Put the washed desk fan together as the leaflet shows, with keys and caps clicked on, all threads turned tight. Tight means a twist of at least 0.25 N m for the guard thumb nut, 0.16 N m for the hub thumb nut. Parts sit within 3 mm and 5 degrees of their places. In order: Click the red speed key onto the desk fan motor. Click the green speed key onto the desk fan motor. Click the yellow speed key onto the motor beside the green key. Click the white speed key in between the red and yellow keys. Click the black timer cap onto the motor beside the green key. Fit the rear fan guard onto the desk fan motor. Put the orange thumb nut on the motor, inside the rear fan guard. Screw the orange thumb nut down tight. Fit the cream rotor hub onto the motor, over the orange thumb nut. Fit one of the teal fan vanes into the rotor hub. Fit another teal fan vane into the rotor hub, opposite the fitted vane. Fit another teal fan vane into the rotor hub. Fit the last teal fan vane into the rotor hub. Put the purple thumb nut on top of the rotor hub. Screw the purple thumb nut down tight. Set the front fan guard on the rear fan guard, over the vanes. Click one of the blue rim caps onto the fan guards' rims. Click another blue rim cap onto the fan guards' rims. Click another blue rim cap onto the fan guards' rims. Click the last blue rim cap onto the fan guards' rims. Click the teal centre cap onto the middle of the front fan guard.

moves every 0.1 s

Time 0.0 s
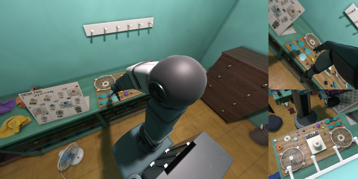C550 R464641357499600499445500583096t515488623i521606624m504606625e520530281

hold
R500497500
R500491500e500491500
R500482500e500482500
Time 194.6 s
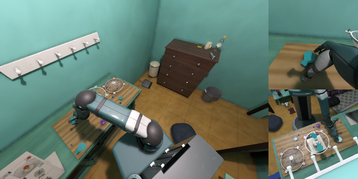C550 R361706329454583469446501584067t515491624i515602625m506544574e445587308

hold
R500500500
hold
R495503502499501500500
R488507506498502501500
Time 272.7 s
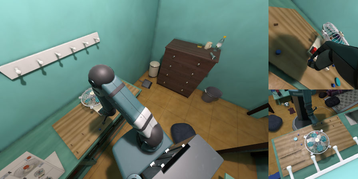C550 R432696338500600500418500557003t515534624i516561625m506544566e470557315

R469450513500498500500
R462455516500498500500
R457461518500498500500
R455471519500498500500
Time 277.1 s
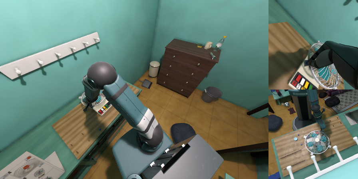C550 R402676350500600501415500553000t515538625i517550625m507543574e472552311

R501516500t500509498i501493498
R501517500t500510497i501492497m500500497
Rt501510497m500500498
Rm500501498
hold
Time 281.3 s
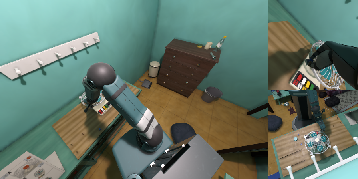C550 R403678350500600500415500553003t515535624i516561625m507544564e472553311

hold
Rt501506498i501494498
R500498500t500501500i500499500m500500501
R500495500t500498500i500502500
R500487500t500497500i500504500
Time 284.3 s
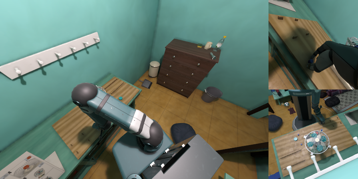C550 R422713311500600500406500533013t515527624i516566625m506544574e452572304

hold
Rt500504500i500496500
Rt500504500i501495500
Ri501495500
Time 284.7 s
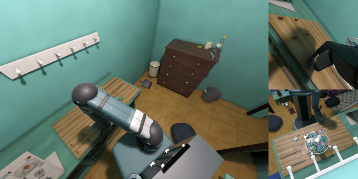C550 R422713311500600500406500533006t515532624i516561626m506544574e452572304

Rt500503500i500495500
Rt500501500i500498500
Rt501505498i501495498m500500499
Rt501510497i502491496m500500497
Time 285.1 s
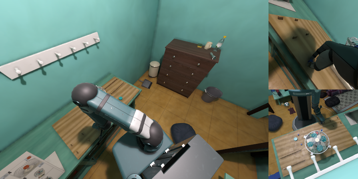C550 R422713311500600500406500533004t515532624i516560626m506544574e452572304

Rt501511497i502489496
Rt501511497m500500497
Rt501511497m500500497
Ri501489496m500500497
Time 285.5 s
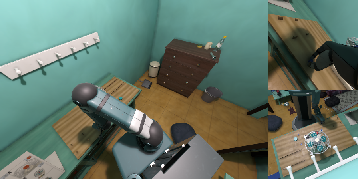C550 R422713311500600500406500533003t515533624i516559625m506544570e452572304

Rt501512496m500500497
Rm500500497
R500498501m500500497
R495488507500501500500m500500497
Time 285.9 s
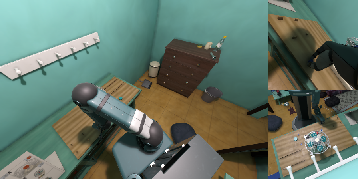C550 R421712311500600500406500533003t515534624i516559625m507544566e452572304

R489476514500502500500
R480466523500504500500m500500497
R474460531500505500500
R470459535500505500500
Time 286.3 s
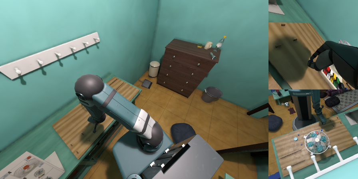C550 R412697321500600500408500539003t515534624i516559625m507544563e460561305

R470460537500505500500
R469461538500505500500
R469462539500505500500
R468464540501504500500
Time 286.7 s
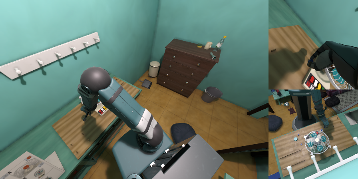C550 R401683335500600500410500544003t515534624i516559625m507544563e467554306

R467466541501504500500
R466467542501504500500
R466469542500504500500
R465473543501504501500
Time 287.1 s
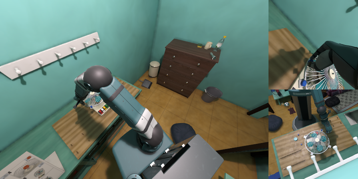C550 R384668354501600500413501550003t515534624i516559625m507544563e468555310

R464477544501503501500
R464485544501503500500
R464494544500503500500
R470510537500503501500
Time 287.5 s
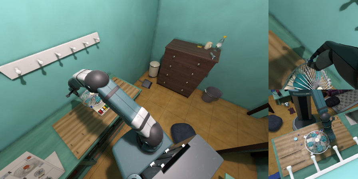C550 R369663371501600499416501553003t515534624i516559625m507544563e462566317

R477523528501502501500
R487530517
R494529508
R499518502
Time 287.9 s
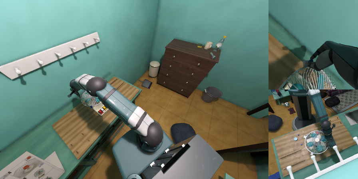C550 R364675377500600500416500554003t515534624i516559625m507544563e456580322

R500507500
hold
R500500500
R500500500
R500502500499501500500
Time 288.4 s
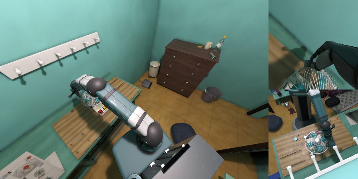C550 R364675378500600500416500555003t515534624i516559625m507544563e456581322

R499505500499501501500
R499506500
R500506500
hold
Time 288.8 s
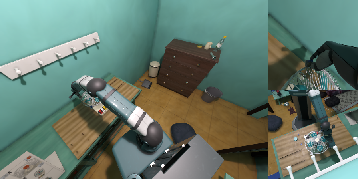C550 R364678378499600500417500555003t515534624i516559625m507544563e455582323

hold
hold
R500499500
hold
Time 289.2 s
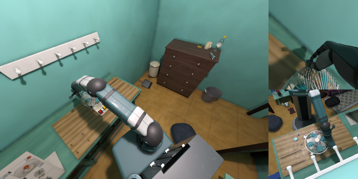C550 R364678377499600500417500555003t515534624i516559625m507544563e455582323

hold
R500501500
R500502500t501509497i502491497m500501500
Rt500503499i500497499
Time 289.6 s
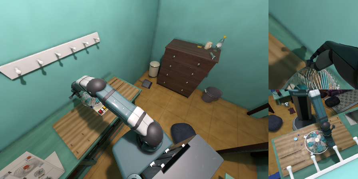C550 R364678377499600500417500555003t515533624i516559625m507544563e455583323

Rt500499500i500501500m500499500
Rt500497500i499503500m500499500
Ri500503500
hold
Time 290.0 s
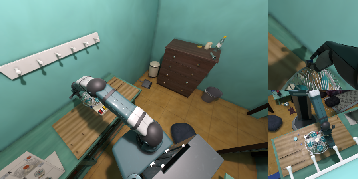C550 R364678377499600500417500555007t515531624i516562625m507544563e455583323

R500499500i500502500m500500501
R501492501t500499500i500502500m500500504
R501485502499501500500t500504501i500496501m499500511
R501488501i500496501
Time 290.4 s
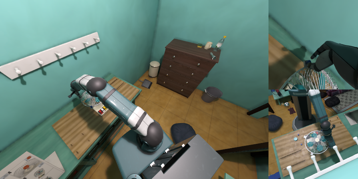C550 R364674378499600499417500556006t515531624i516562626m506543570e456581323

Ri500495500
Rt500505500i501492500
Rt500506500
Ri501493499
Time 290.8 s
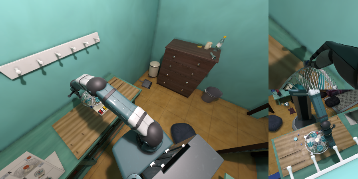C550 R364674378499600499417500556000t515536625i516556627m506544574e456580322

R500501500t500505500i501495499
R500508501t500502499i500496499
R500515500t500505498i501493498m500500499
R500519500t501510496i502488496m500500497
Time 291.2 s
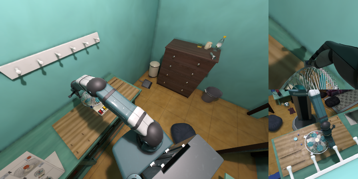C550 R363676378499600499417499556000t515539624i517550625m506544573e455582323

R501523500t501514495i502486494
R501523500m501500497
R501523500t501508498i502492497m501500497
Ri501493498m500500497
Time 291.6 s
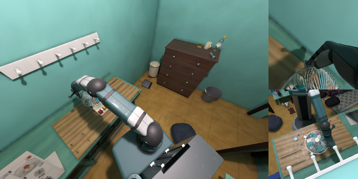C550 R362676379498600500417498556000t515539624i517550625m507544569e454583324

hold
hold
hold
R501512500t501509498i502491497m500500499
R501502500499499498500t501509497
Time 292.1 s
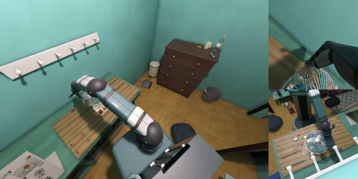C550 R362676379498600500417499556000t515540624i517550625m506544568e454583324

R501497499t501504499i501497499m500500501
R502494498501498499500t500495500i498508501m500500504
R502493498t500489500i498516501m500500506
R501497500t500490500i497518501m500500506
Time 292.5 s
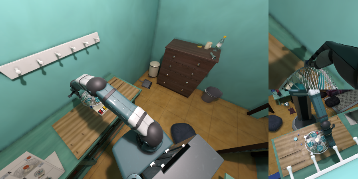C550 R364674377500600500416500554000t515536624i517554626m506544571e456580322

R500504501t500492500
R500509501i499505499
R500510500
R501510499
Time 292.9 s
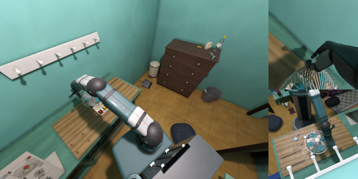C550 R364677378500600500416500554011t515529624i515565626m506544575e455582323

R501507500
hold
Rt499497500
Rt498503500i500495500
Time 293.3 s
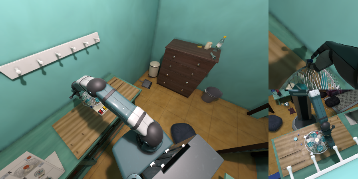C550 R364678378500600500416500555010t517530624i515565625m506544575e455583323

Rt498503500
Ri501495500
Rt499503501i500499500
R500500499t500503500
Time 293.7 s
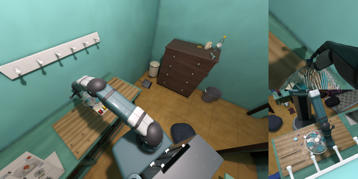C550 R364679378500600500416500555005t515533625i515562626m506544575e455583323

Rt500504500
Rt500501499i500496499
Rt501506498i502491497m500500498
Rt501510497i502486496m500500497
Rt501513496i502485495
Rm500500497
Rm500500497
Rm500500497
Rm500500497
hold
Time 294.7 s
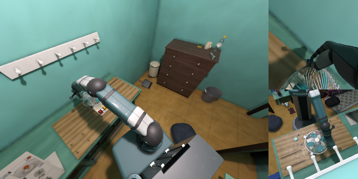C550 R364679377500600500416500554002t515535624i515561625m506544568e455583323

Rm500500497
R500498500
R500496500m500500497
R500496500
Rm500500497
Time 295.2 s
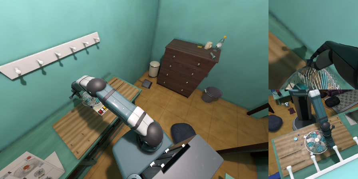C550 R365678377501600500416501554003t515535624i515560625m506544565e455582323

hold
hold
R500498500t501506498i501493498
R500497500t500501500i500501500m500500501
R500490500t500498500i500502500
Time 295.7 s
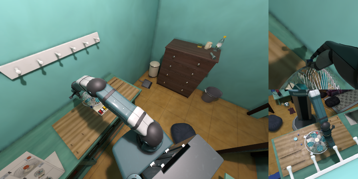C550 R364678377500600500416500554004t515534624i515561626m506544563e455582323

R501480500t500499500i500501500
R504470501500501500500t500497500i500503500m500500501
R509463502t500494500i499505500m500499505
R520456506500503500500m500500504
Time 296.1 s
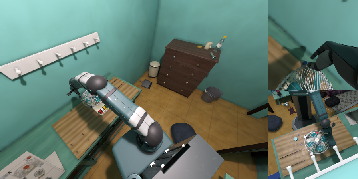C550 R366667378500600500417500555008t515531624i515564625m506544566e458575321

R533454511500504500500i500503500m500500503
R546462515500506500500i500501500m500500502
R554476518499508499500m500500502
R559490521499509499500m500500502
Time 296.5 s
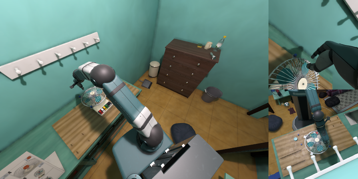C550 R383651384499600500422499562013t515528624i515567626m507544569e470559320

R561502522500509499500m500500502
R561512521500510500500m500500502
R560520521500510500500m500500502
R557528520500509499500m500500502
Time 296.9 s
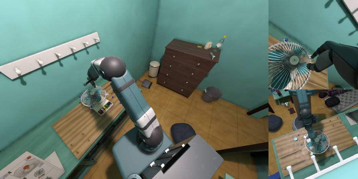C550 R407655392499600500431499573013t515527624i515567626m507544572e481552322

R553535519500509499500m500500502
R549541518500509499500m500500502
R544547516500508500500
R538552513500507500500
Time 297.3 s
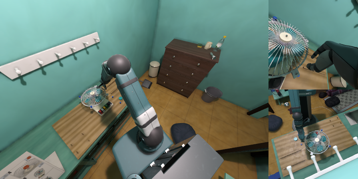C550 R425669399500600500439500580013t515527624i515567626m507543574e484556329

R532556511500506500500
R524558509500504499500
R517557506500503500500
R511549504
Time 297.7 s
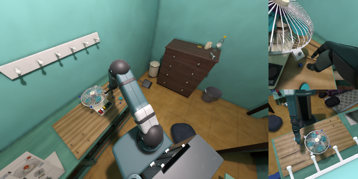C550 R437695403500600499446500584013t515527624i515567626m507543574e482569340

R506536502
R503519501
R501506500500500500500
hold
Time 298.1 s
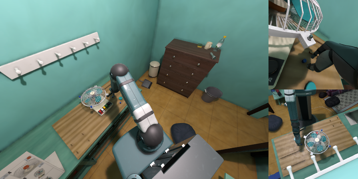C550 R439705403500600500447500585013t515527624i515567626m507543574e481576344

hold
R494508497500499500500
R489516495500497500500
R491519496
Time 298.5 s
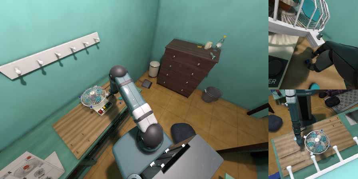C550 R437708402500600500445500584013t515527624i515567626m507543574e479579344

R496515498
R500508499
R500503499
hold
R500500500t500505500i500495500
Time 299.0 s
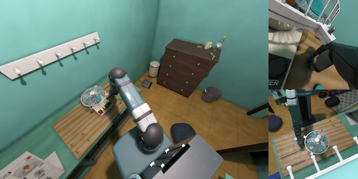C550 R436712402500600500445500583013t515527624i515567626m507543574e478582345

hold
Ri500494500
Rt501504500i501494500
Rt501504500i501494500
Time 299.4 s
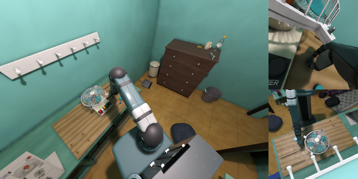C550 R436713402500600500445500583005t515532624i515561626m507543574e478582345

Rt501500500i500498500
Rt501505498i501494497m500500499
Rt501510497i502489496m500500497
Rt501513495i502488495
